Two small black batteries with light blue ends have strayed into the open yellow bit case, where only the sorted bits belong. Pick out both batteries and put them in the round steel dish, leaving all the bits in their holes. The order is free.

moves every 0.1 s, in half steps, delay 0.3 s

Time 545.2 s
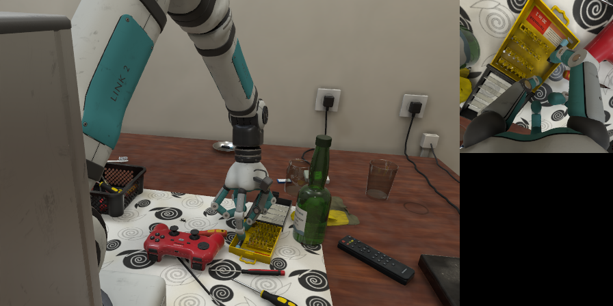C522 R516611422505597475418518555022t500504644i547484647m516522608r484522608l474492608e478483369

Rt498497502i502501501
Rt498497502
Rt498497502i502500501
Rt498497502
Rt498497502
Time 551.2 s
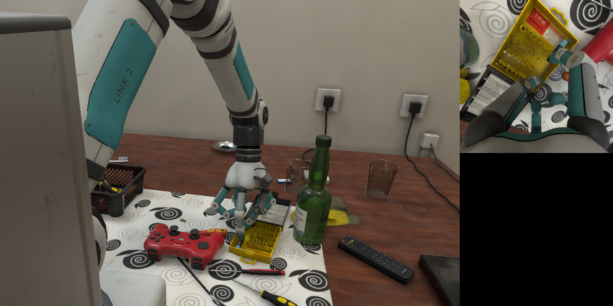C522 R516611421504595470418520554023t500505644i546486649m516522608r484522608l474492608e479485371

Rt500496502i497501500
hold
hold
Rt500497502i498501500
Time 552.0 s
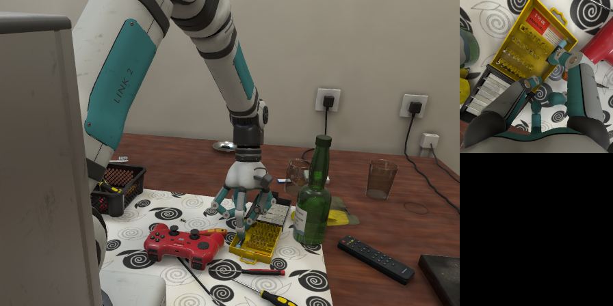C522 R516611422504595470418520554022t500504644i544486649m516522608r484522608l474492608e479485371

Rt499497502
Rt499497502
Rt499497502
Rt499497502i500500501
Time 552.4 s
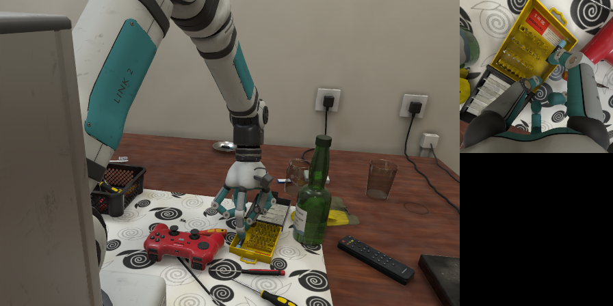C522 R516611422504595470418520554023t500504644i544486649m516522608r484522608l474492608e479485371

Rt499497502
R498506494500496502500t499497502
Rt499497502i501500500
Rt499497502
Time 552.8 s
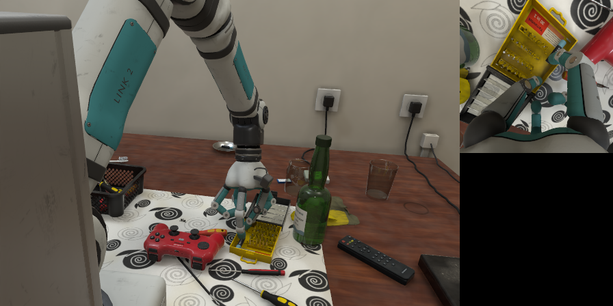C522 R516611422504595470418520554023t500505644i544486649m516522608r484522608l474492608e479485371

R498506494502498500500t499497502
Rt498497502
R498506494500500500500t498496502
Rt498496502
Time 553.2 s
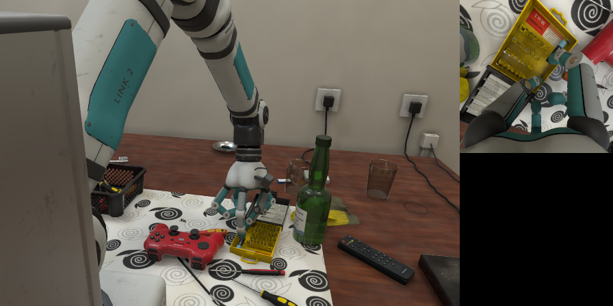C522 R516611422503595470417519552023t500505644i544486649m516522608r484522608l474492608e479485371

Rt498496502
Rt498497502i501499501
Rt498497502
Rt498497502
R498504494502500500500t498497502
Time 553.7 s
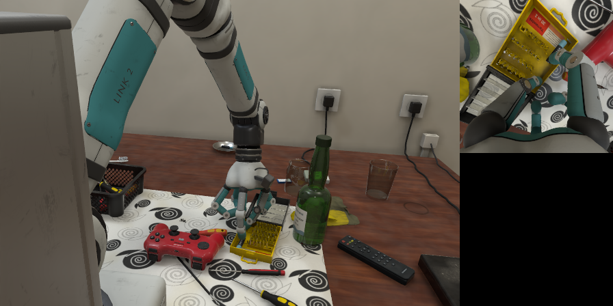C522 R516611422504595470417519552023t500505643i545486649m516522608r484522608l474492608e479485371

R498504494504500498500t498496502i499501500
Rt498497502
Rt498497502
Rt498497502
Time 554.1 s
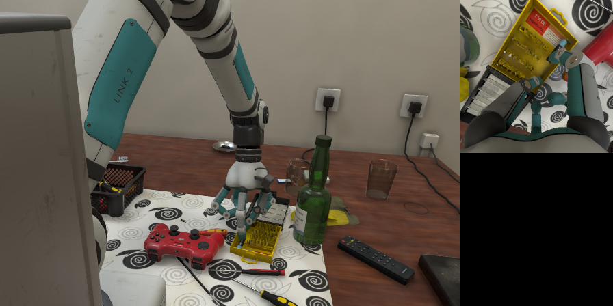C522 R516611422504595470417519552023t500505643i546485649m516522608r484522608l474492608e479485371

Rt498497502
Rt498497502
Rt498497502
Rt498497502
Rt498497502
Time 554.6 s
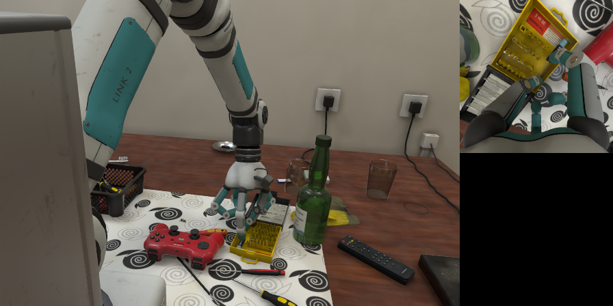C522 R516611421504596471417519552023t500504644i546485649m516522608r484522608l474492608e479484371

Rt500495503i495502498
Ri487504497
hold
Ri491503499
Rt500496502i499501501
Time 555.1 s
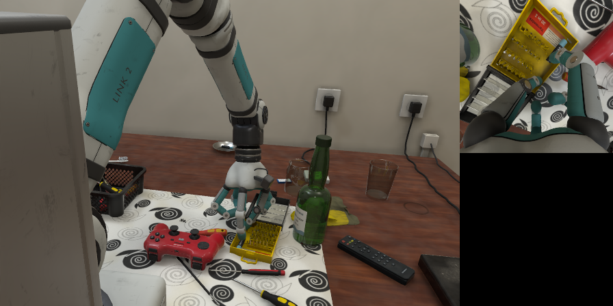C522 R516611421504596471417519552023t500505644i546485649m516522608r484522608l474492608e479484370

Ri503500501
Rt499497502i505499502
Rt499498502i506499502
Rt498498502i507498502
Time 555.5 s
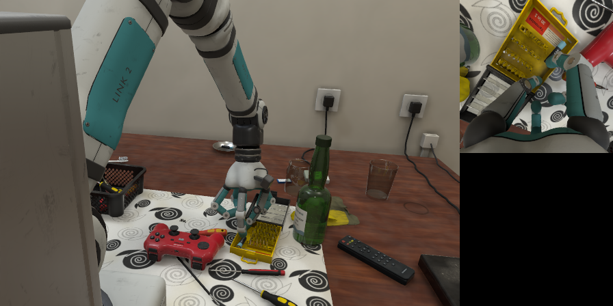C522 R516611421504596471417519552023t500504644i538488647m516522608r484522608l474492608e478484370

Rt498498501i508498502
Rt498498501i509497502
Rt497499501i506498502
Rt497498501i501500501
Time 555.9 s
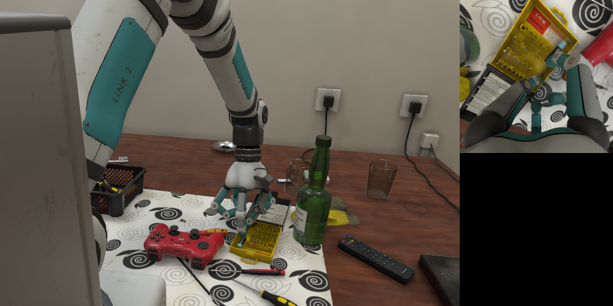C522 R516611421504596471417519552022t500504644i538487647m516522608r484522608l474492608e478484370

Rt497498501i498501500
Rt497497502
Rt497497502
Rt497497502
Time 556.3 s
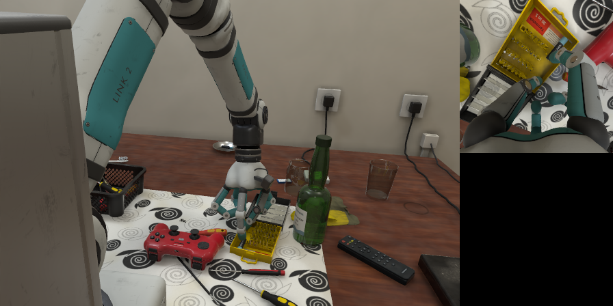C522 R516611421504596472417519552023t500505644i546485649m516522608r484522608l474492608e479484370

Rt497496502
Rt497496502
Rt497496503
Rt497496503
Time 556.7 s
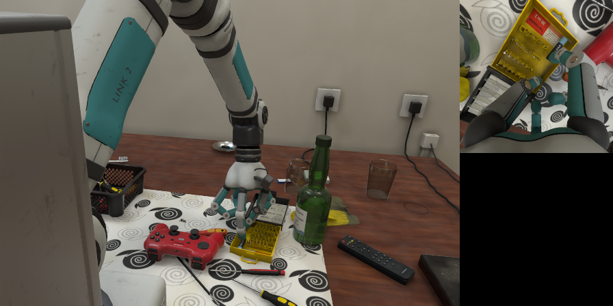C522 R516611421504596471417519552023t500505643i546485649m516522608r484522608l474492608e479484370

Rt497496503
Rt497496502
Rt497496502
Rt497495503
Rt497496503i498502500
Rt497496503
Rt497496503
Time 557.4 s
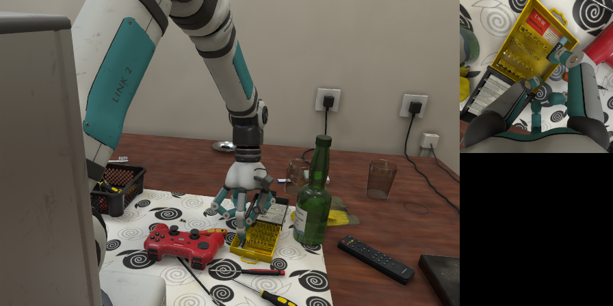C522 R516611421504596472417519552023t500505643i546485649m516522608r484522608l474492608e478484370

Rt497495503
Rt497495503
Rt497495503
Rt497495503
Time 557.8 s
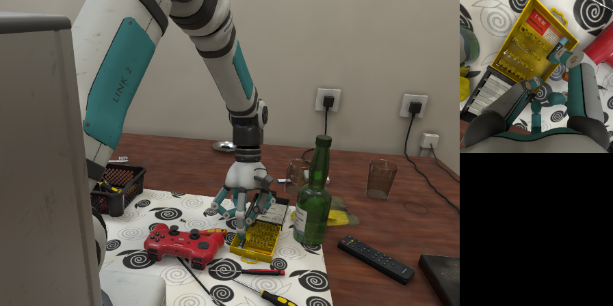C522 R516611421504596472417519552024t500506643i546485649m516522608r484522608l474492608e478484370

Rt497495503
Rt497495503
Rt497495503
Rt497495503
Rt497495503
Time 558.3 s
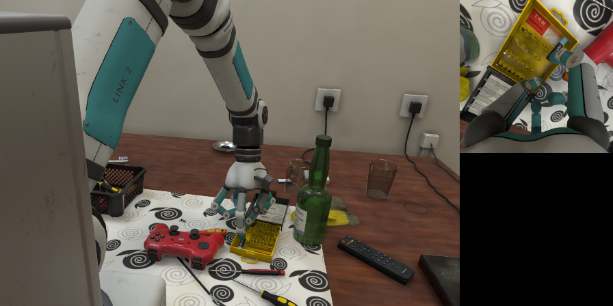C522 R516611421504596472417519552024t500506643i546485649m516522608r484522608l474492608e478484370

Rt497495503i498502500
Rt497494503
R498506496498500500500t497494503
Rt497495503
R500504496498500502500t497495503
R500504496496500502500t497495503
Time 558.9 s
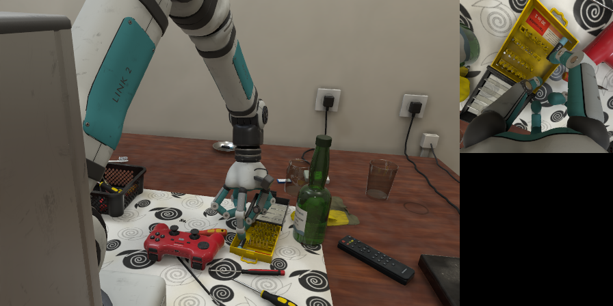C522 R516611421504596472417519552023t500505643i546486649m516522608r484522608l474492608e478484370

Rt497495503i499501500
R498504496496500500500i488503497
Ri488503497
R500504496496500500500
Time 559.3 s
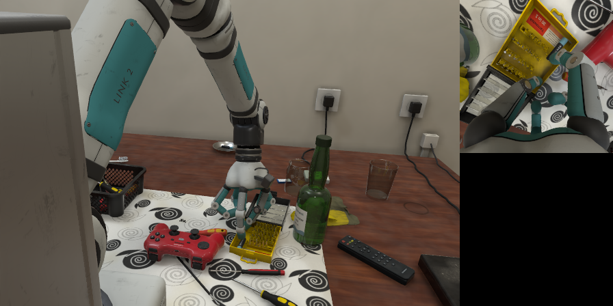C522 R516611422504595469417520552023t500505643i545487649m516522608r484522608l474492608e479485371

Ri495502499
R500502496496502502500
R500502496496502502500
R500502498496500500500
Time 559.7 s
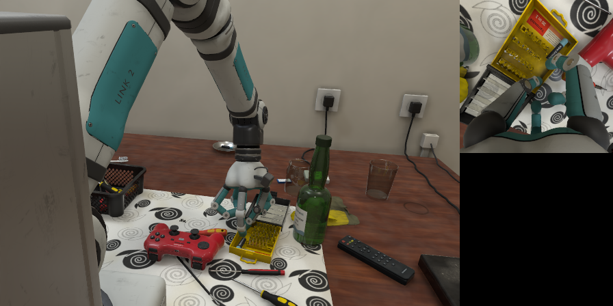C522 R516611421504595468417521551023t500505643i535489647m516522608r484522608l474492608e479486372

R500502498496500500500
hold
R500502496496500500500
R500502498496500500500
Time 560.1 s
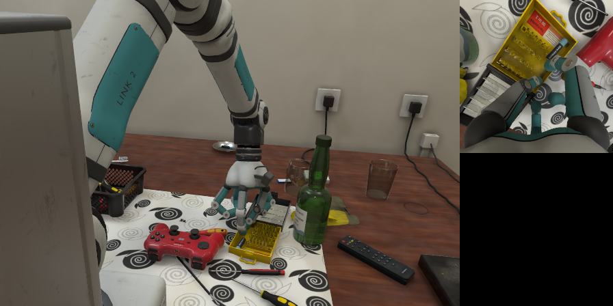C522 R515611421503594465417522551023t500505644i532491646m516522608r484522608l474492608e479487373

R500502498496500502500
hold
hold
hold
